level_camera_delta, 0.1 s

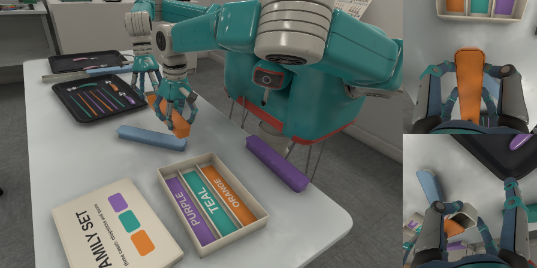R -150 364 741, 14 96 -23, 85 0 52, 33, tips 0 -25 123, 79 0 121, 0 21 123, -78 0 121. L -51 357 579, 0 100 1, -24 1 -97, 57, tips 0 35 123, 35 0 122, 0 -35 122, -35 0 122. Base. Camera 455, 3 57 82, 100 -6 0

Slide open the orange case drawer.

R488500521500500500485t500512495i499500500m500480491r502500500 L500500500500501500485t500474490i462498481m502537482r538498482
